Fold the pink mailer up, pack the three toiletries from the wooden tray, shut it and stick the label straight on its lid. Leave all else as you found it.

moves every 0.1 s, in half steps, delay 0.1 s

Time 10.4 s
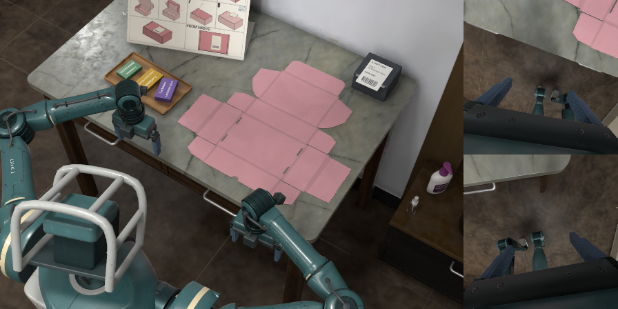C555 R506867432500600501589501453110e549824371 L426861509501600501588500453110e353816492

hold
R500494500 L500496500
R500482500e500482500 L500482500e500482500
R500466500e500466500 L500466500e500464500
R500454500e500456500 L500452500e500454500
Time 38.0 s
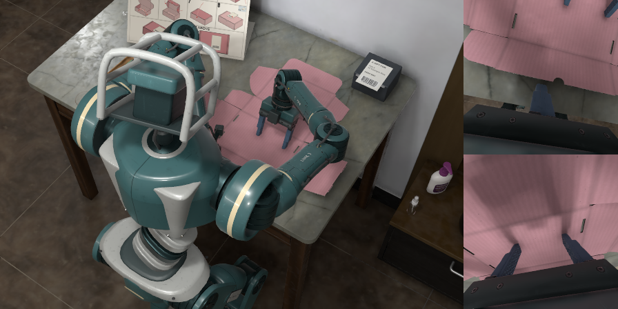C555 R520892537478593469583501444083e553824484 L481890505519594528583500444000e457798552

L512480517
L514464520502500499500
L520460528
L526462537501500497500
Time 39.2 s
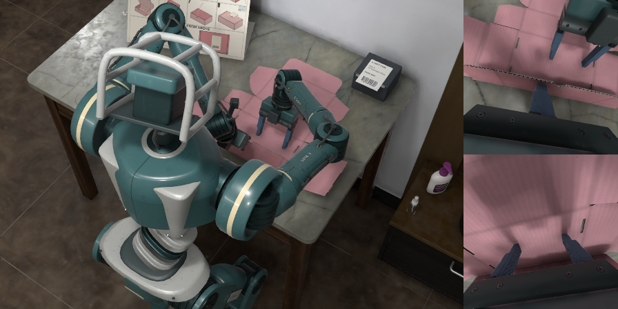C555 R520892537478593470583501444083e553824484 L495881525526589537582500443000e449787555

L521522532514500492500
R501518497 L514518522510500493500
L513514518506498495500e500528504
L510516517e492532510
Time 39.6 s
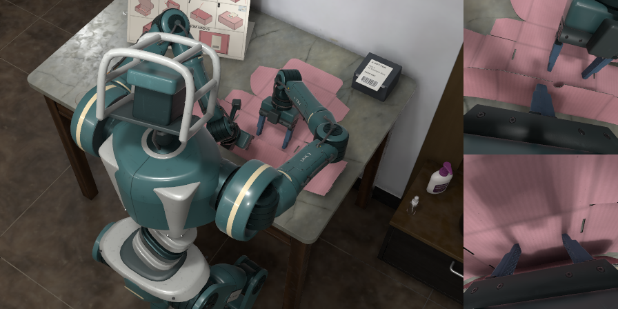C555 R520892537478593470583501444083e553824484 L500885532532583546582500443000e451791554

L510518517e493530508
L510520517e497522503
L510524517e499518503
L510526517
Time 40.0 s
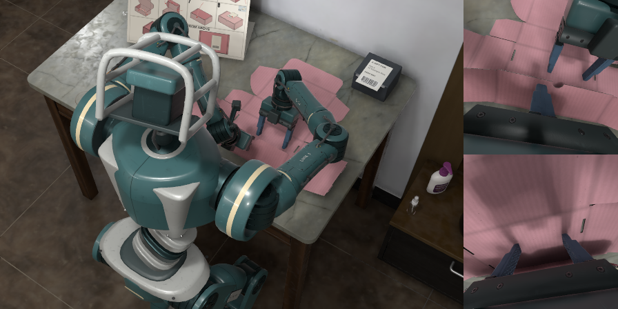C555 R520892537478593470583501444083e553824484 L500886533533581548583500444000e450795556

L510530517
hold
hold
hold
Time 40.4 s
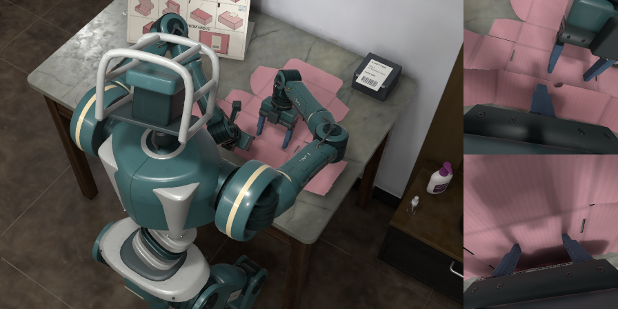C555 R520892537478593470583501444083e553824484 L501887533533581548583500444000e450796556

hold
hold
hold
hold
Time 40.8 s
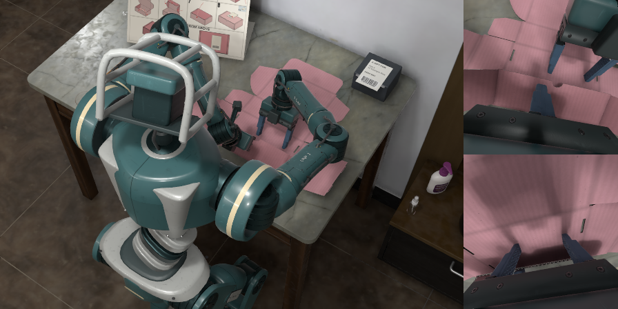C555 R520892537478593470583501444083e553824484 L501888533533581548583500444000e450796556

hold
L505514511502500499500
hold
hold
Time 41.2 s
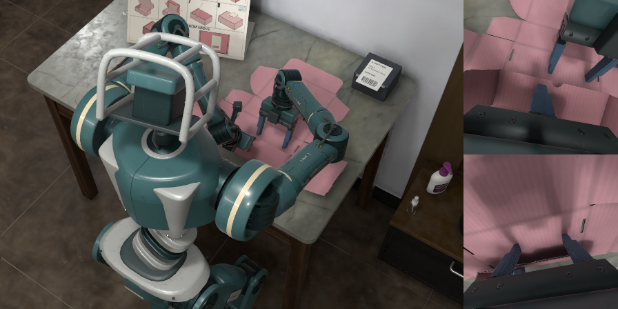C555 R520892537478593470583501444083e553824484 L501889534533581548582500443000e450797556

hold
hold
hold
hold
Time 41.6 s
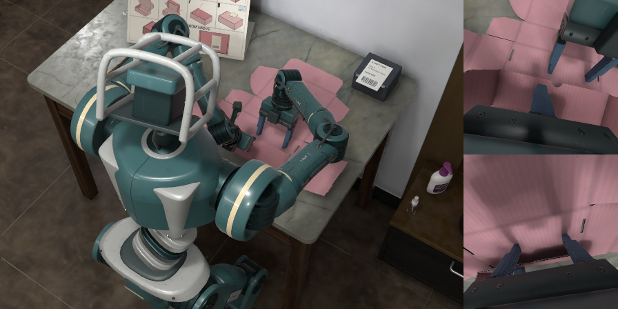C555 R520892537478593470583501444083e553824484 L501889534533581548582500443000e450797556

hold
L498488495495500504500
L490464478490502507500
L478456462483502512500
R504514494499500498490 L471460456480500514510e482460504
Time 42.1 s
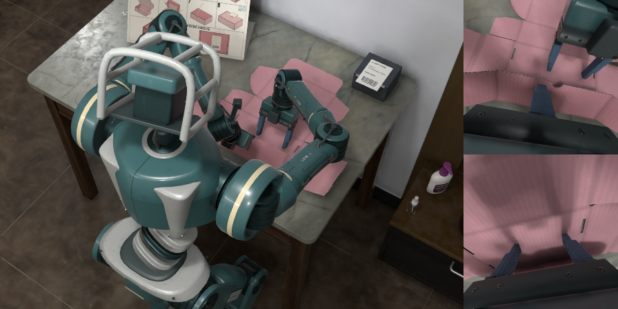C555 R520892537478593470583501444083e553824484 L499884531531584544582500443000e449794557

R523488483 L474464461480500514500e480462505
R547460472500500500484 L478466471480500514524e475468507
R565452479509504505500 L482468480482500513500e473472508
R580468488517506508490 L489472490482500513522
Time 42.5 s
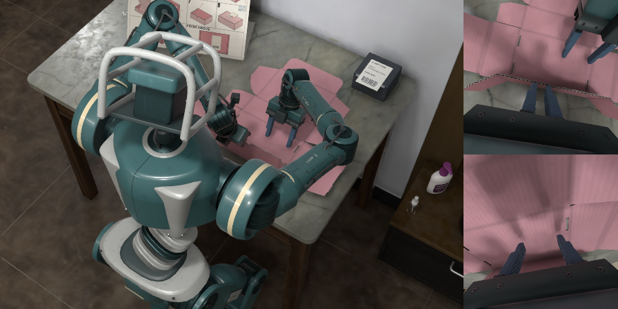C555 R527886533477593471583503444063e558822480 L494876523522593531582500443020e444786558

R591484498523508512500 L501482511482500513500
R595494501526508514492 L513492529480500514518
R593498502526508514500 L521502541480500514500
R589500501524508513496 L524510544480500514518
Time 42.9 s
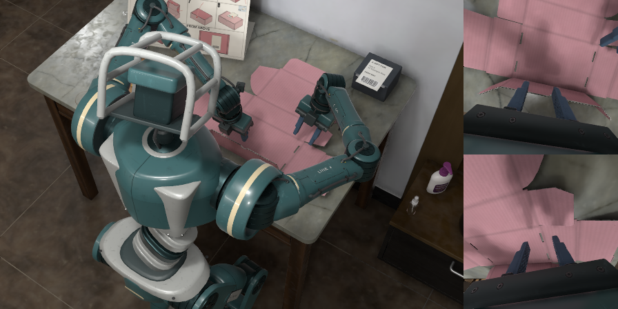C555 R546883533468594490578520441046e570820466 L495872527512598518582500443050e438783560

R569510502518508511500 L520522539483500512500
R546520503514506507500 L516534530486500508519
R518530505 L512546521490500507500e513530500
R500534504 L508552514492500506518
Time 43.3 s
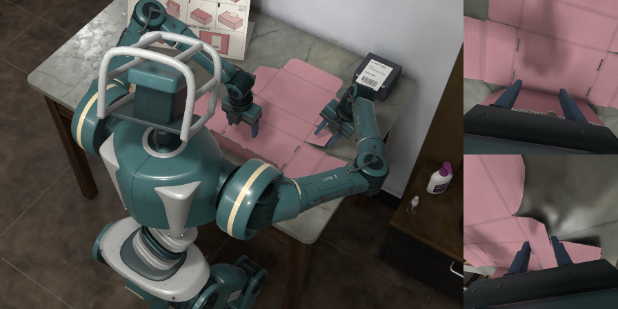C555 R560885533461592503573533441042e573822458 L499878535504600506582500443078e436789562

R497524503500500500500 L508556512494500505500
L507554510494500505508
R500502500 L506548508495500504500
L502540505
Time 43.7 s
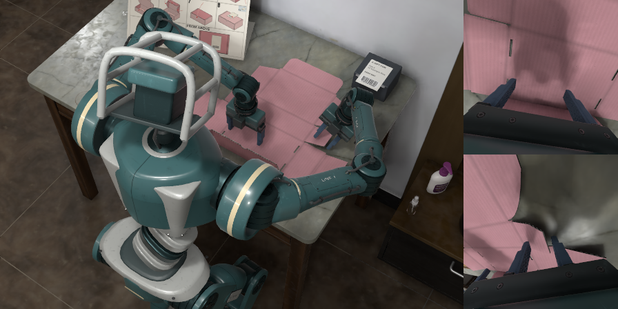C555 R559889534461592504573534441042e572824459 L501889537500600501582500443096e439797562

L501534502
R498498501500500500497 L500528500
R490494507498500496500 L500520500
R482488513494498492492 L500520500499500503500
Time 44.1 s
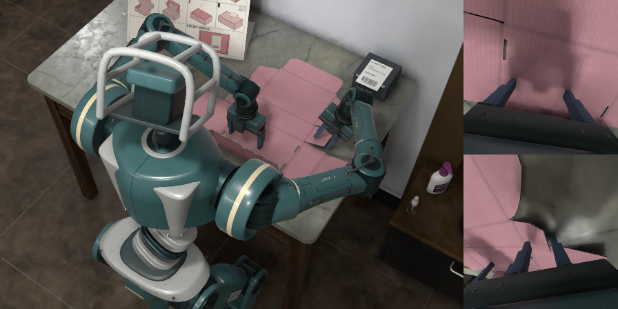C555 R559889534461592504573533441039e572824459 L501894537501600500582500443095e440802562

R479480516490496487500
R475474518487494482492 L500518500501500502500
R477476517486494480500
R475482518486494480491
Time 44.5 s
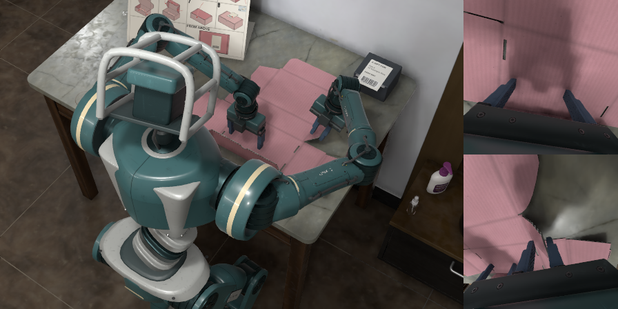C555 R554884537472596495578520441024e571820464 L501894537501600500582499443095e440802562

R474490521485496481500
R476498520487496482500
R484500514492496486500
R494502507494498492500
